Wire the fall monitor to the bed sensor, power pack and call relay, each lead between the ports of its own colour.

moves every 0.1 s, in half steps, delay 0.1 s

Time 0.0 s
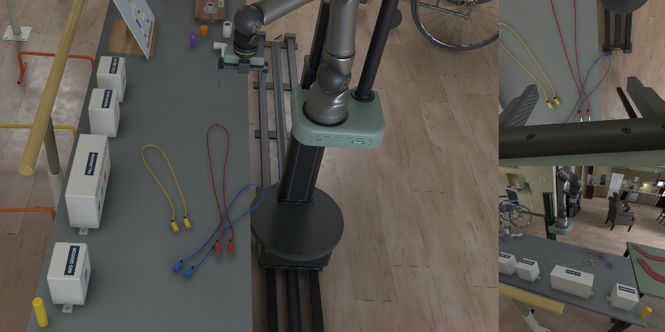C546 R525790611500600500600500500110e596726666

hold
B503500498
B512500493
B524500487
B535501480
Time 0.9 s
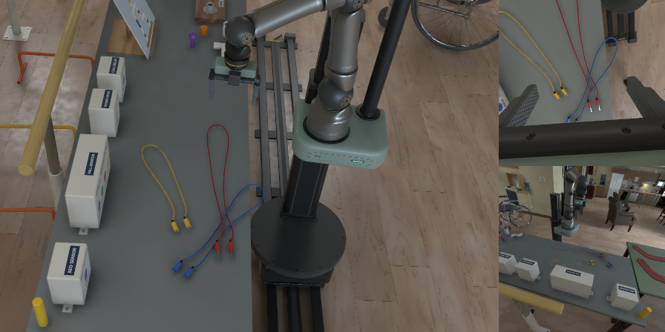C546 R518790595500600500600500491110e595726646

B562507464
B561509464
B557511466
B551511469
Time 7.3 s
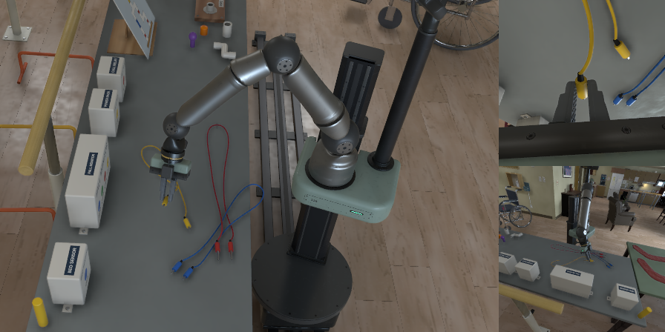C546 R475856557490590458597500476013e548744592

R473494538502536500500
R473496538502534500500
R473498538500534500500
R473500538500536500500
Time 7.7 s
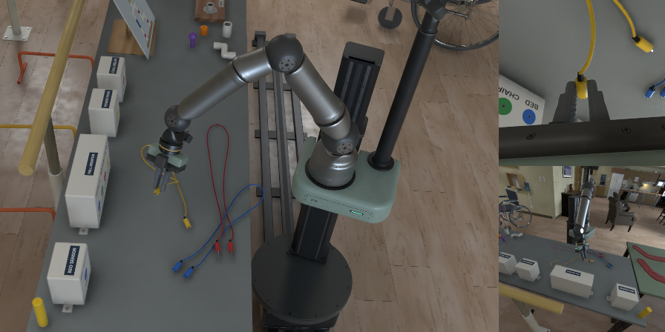C546 R469855565479591463587500450013e550743592

R473500538500536500500
R473500538500536502500
R473502538500536502500
R473502538500536500500
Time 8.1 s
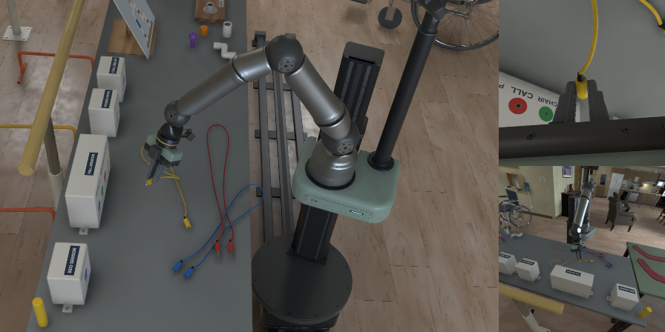C546 R463854574469590470569500428013e550743592

R473502538500536500500
R473504538502534500500
R473504538502534500500
R471504538500536500500
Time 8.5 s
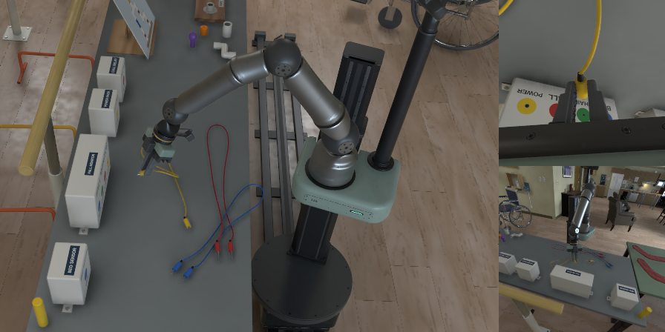C546 R457855582462590480547500412013e548744589

R470506536500536500500
R470508534500536502500
R470510532500534502500
R469514528500530500500
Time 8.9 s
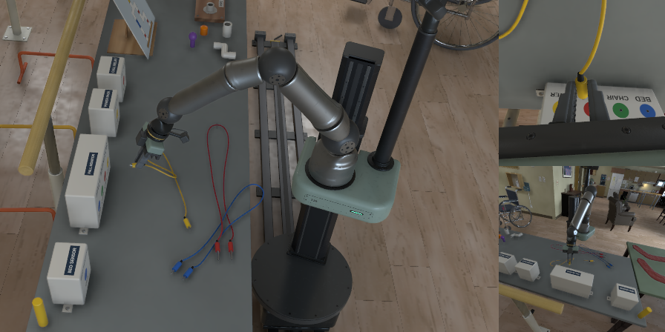C546 R450856591458590491521500402013e545748584

R469518522502526500500
R475518511502516500500
R482516502500506500500
R490510503
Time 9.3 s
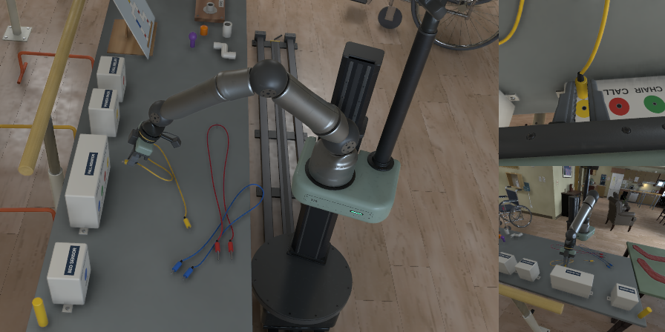C546 R444860595457590499502500400013e540754578

hold
hold
hold
R492500499500500498500
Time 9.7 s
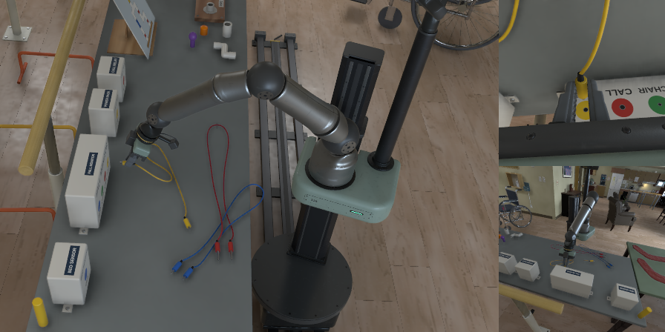C546 R442861596457590500501500400013e539755578

R482498498499500494500
R473500497501500492500
R471500498501500492500
R471500498
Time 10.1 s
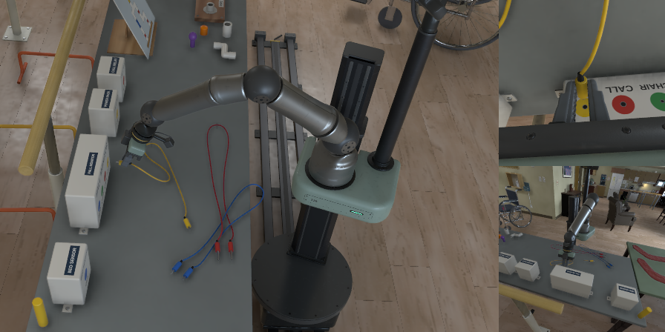C546 R439861595461592500501500400013e536759577

R476500499500500498500
R480500501
R480500501
R480500501500500502500
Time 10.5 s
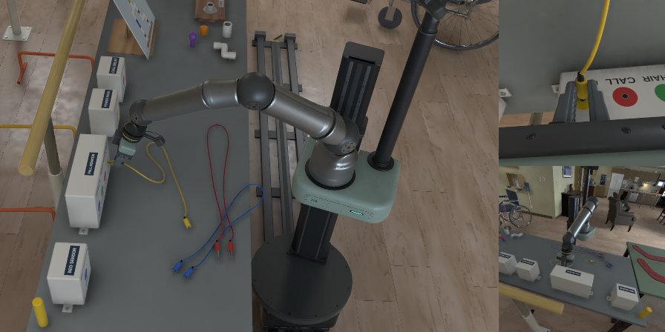C546 R433861595463593500501500400013e532763576

R476498499
hold
R480498499
R482498498499500508500
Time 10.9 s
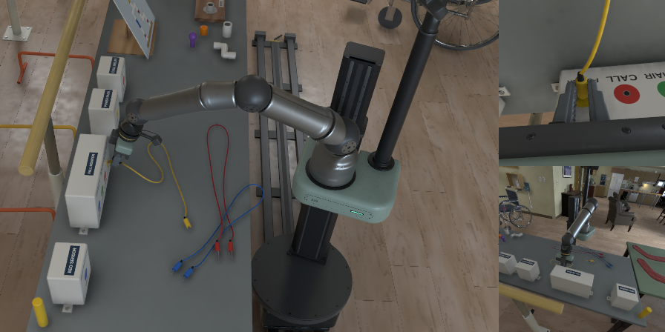C546 R432861595465594500501500400013e530765576

hold
R482498498
hold
R476496499
R474494499499500510500
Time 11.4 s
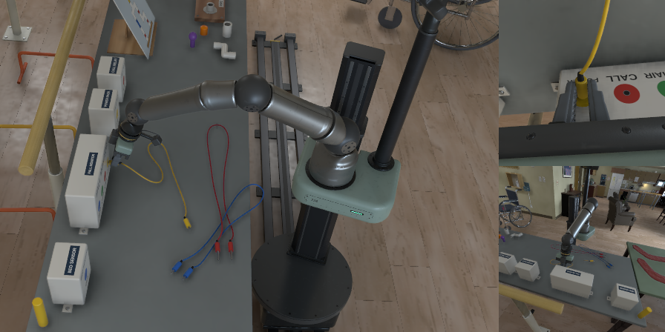C546 R432861595465594499501500400013e531765576

R472494500
hold
R478494499501500510500
hold
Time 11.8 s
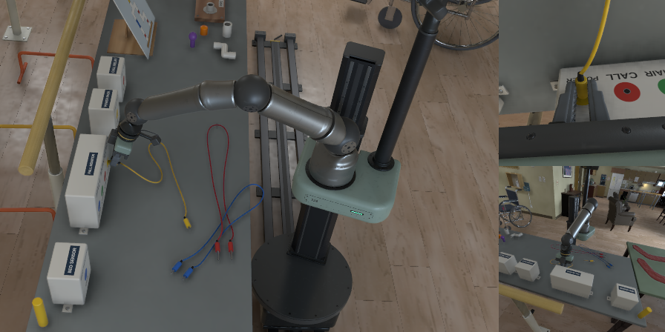C546 R431861595464593499501500400013e530766577

hold
R478494499
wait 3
R490496499501500506500
R500498500500500502500
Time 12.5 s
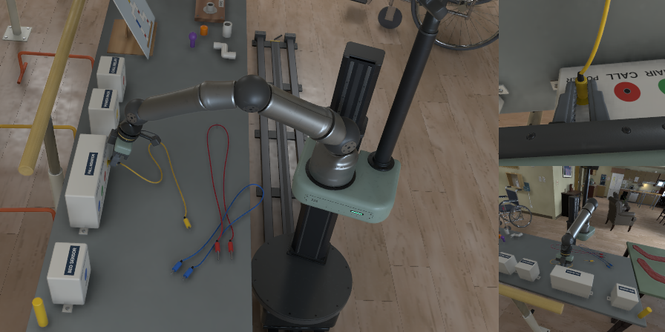C546 R431861595464593500501500400013e530766576

R502500500
hold
hold
R502500500500500500513
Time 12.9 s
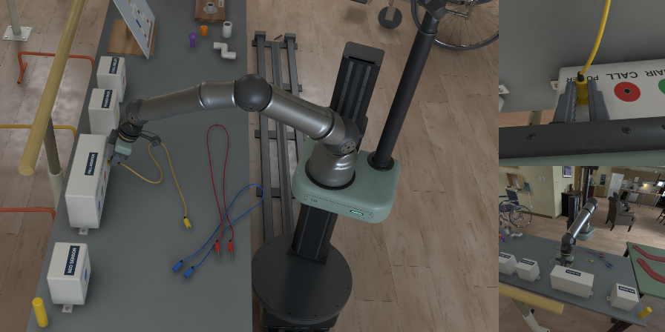C546 R431861595463593500501500400013e531765576

hold
hold
hold
R502492500500496500500
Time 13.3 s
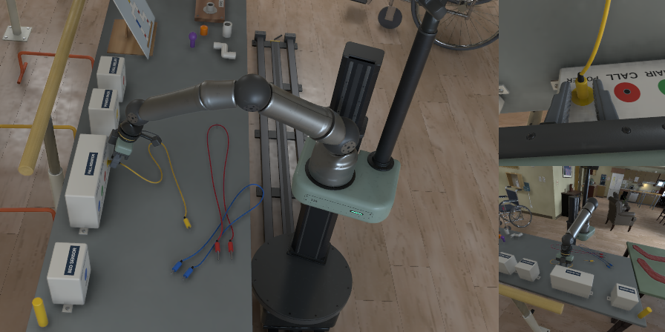C546 R431861595463593500501500400026e531765576

R508482499500490500500
R517474494500482500500
R528474484500472502500
R536478479498466502500
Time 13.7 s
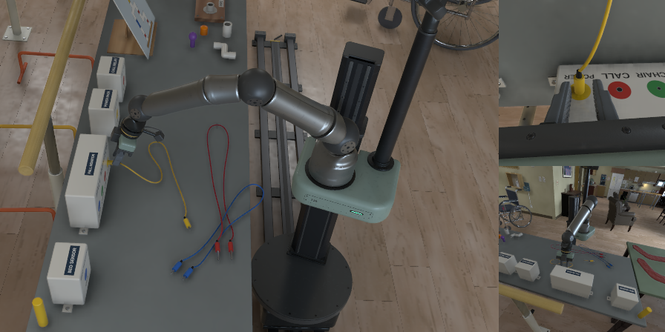C546 R434857594463593496512500401026e533761578

R537484473498464500500e525468519
R539490471500464500500
R540496468500464500500
R540496470500464500500
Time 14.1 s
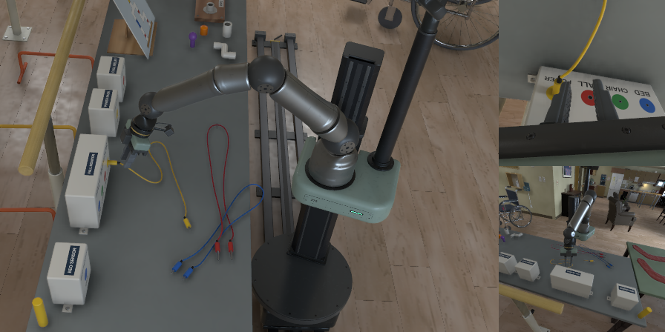C546 R443854588465593485539500408026e539754583

R539498471500466500500
R540498468498466500500
R540500470498464500500
R540500468498464500500
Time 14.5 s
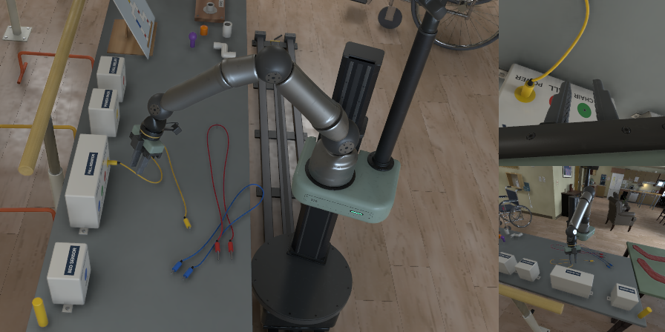C546 R452853581470592476562500422026e543749587

R540502468500464500500
R538502469500464500500
R539504471498466500500
R540504470498466500500
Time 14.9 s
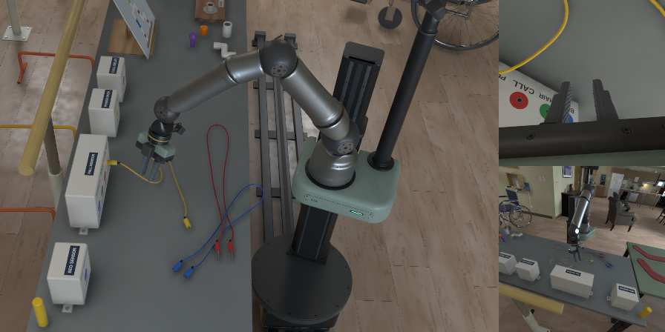C546 R460854574477592468582500442026e546746591

R540502468500464500500
R540504468500464500500
R540506470498464498500
R539504471498464498500
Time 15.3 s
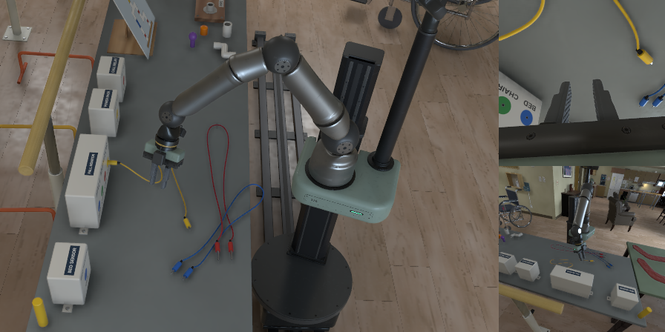C546 R470855567487592463594500467026e548744592

R539506471498466500500
R540508470498466500500
R540508470500464500500
R540508470500464500500
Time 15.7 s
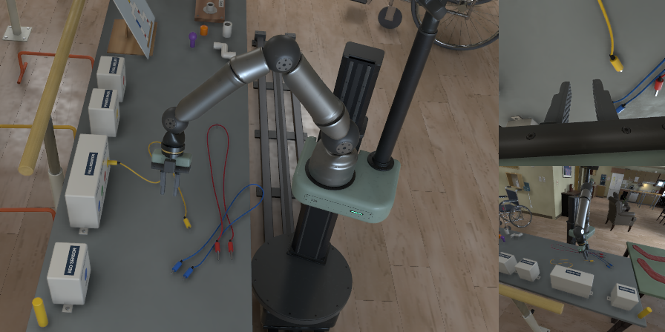C546 R478856560497591459600500494026e548744593

R540510470498464500500
R539514473498464500500
R537518475500464498500
R533524475500468498500
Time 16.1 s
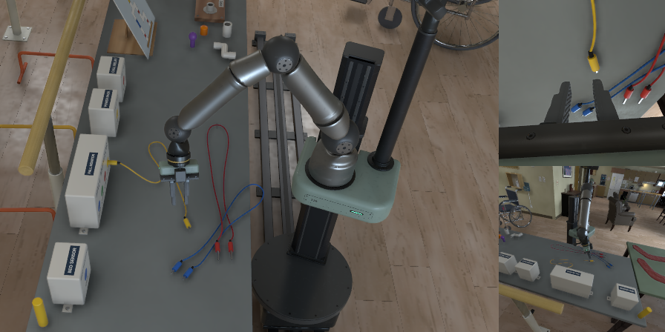C546 R487859554509591460598500522026e548744593

R526534480500472500500
R517534488498478500500
R506528497
R500518500500498500500
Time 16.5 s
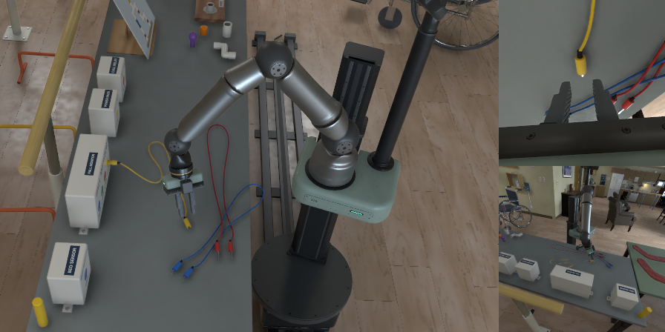C546 R492866551517591461592500540026e544748591

hold
hold
hold
R500508502
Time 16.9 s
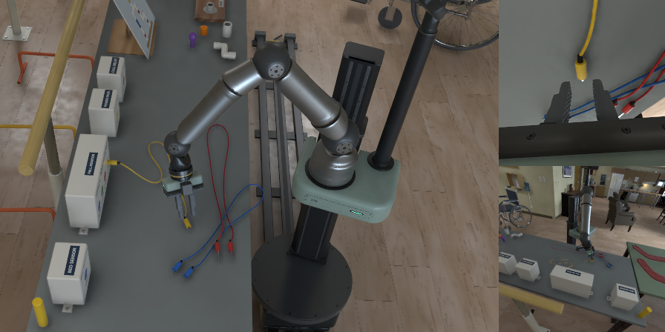C546 R492867550517591462591500540026e542749591

R501518504
R498526502
R498530502
R500526502
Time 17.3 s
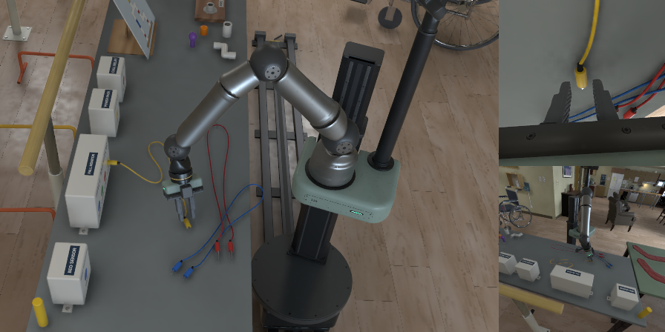C546 R492872551517591462591500540026e540751591

R500518500
hold
hold
R500500502500502500474
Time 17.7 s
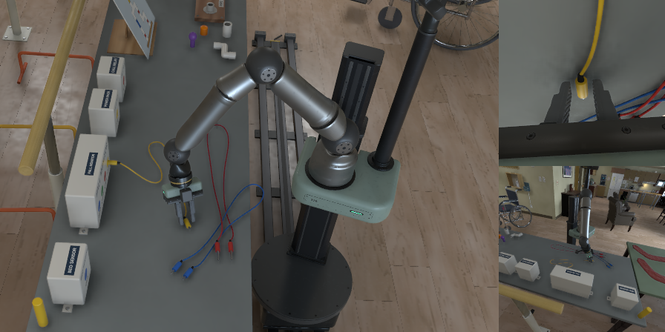C546 R492875551517591462591500540026e538753591

hold
hold
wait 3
R500486500500506500500
R498470500500514500500
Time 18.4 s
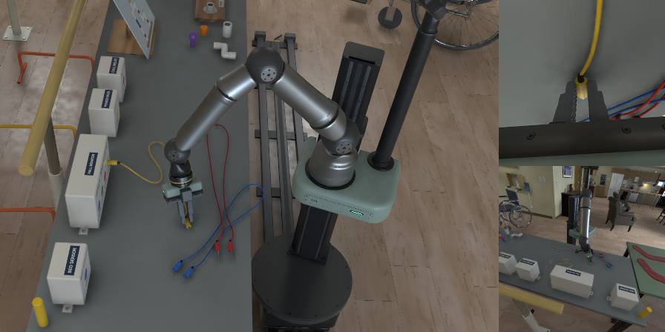C546 R492875551517591461592500540013e538753591

R497454504500522500500
R493448511500530500500
R485450526500534500500
R477456543500536500500
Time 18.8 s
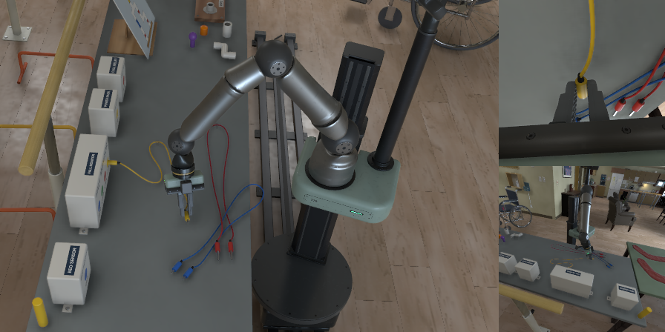C546 R491866552510591459597500524013e545746592

R471464558500536498500
R470472566500534500500
R469480569500534500500
R469486571500536500500
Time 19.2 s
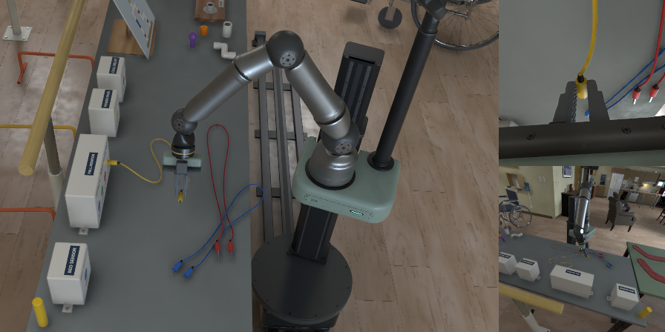C546 R485858565499591458600500496013e551742597

R467490571500536500500
R467492573500536500500e503498510
R467494573502536500500
R467496573502534500500
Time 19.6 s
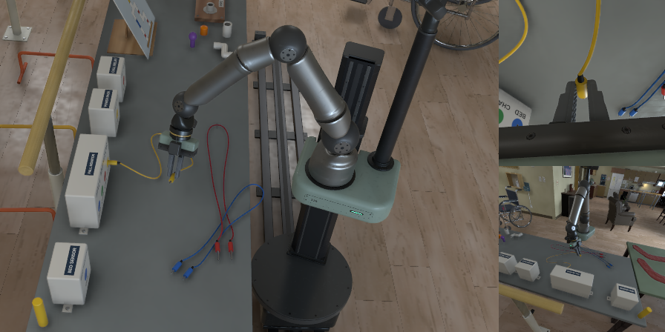C546 R478855581487591460595500469013e552741600

R467498573500534502500
R467498573500536502500
R468500575500536500500
R467502573500536500500
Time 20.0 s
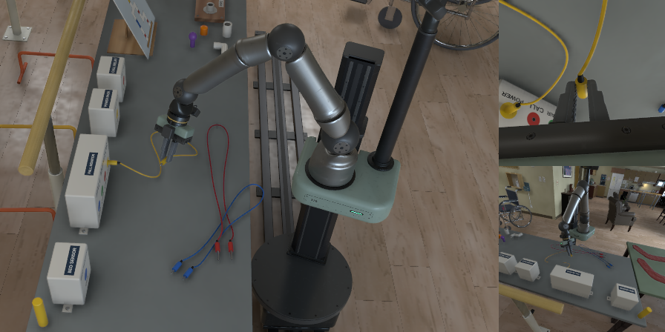C546 R471854597476591465583500444013e551741603

R468502575500536500500
R467500573500536500500
R466502575500536500500
R467502573502534500500
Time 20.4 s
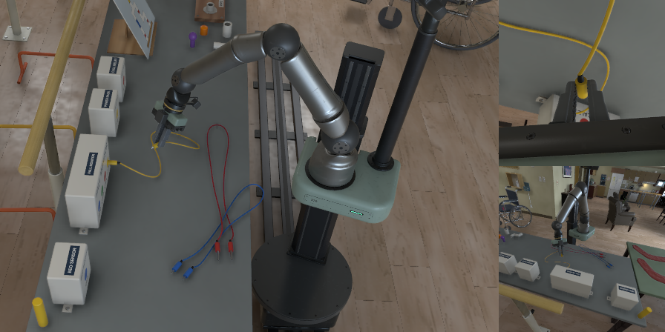C546 R464855614468591473564500423013e548744606

R467502573502534502500
R467504573500536502500
R465506573500536500500
R463506573500536500500
